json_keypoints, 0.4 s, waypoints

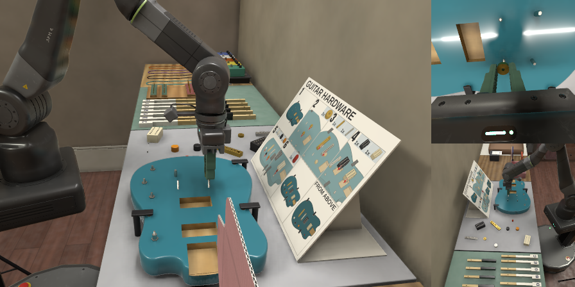R 444 -295 898, 0 0 -100, 30 96 0, 19. Camera 149 -920 1303, 40 81 -43, 90 -44 2
{"arm": {"points": [444.8, -295.3, 1018.0, 438.4, -313.9, 897.9, 450.1, -276.2, 898.0]}}

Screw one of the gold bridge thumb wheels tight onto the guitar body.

{"arm": {"points": [445.2, -293.1, 1017.2, 441.7, -302.4, 897.2, 447.6, -283.3, 897.3]}}
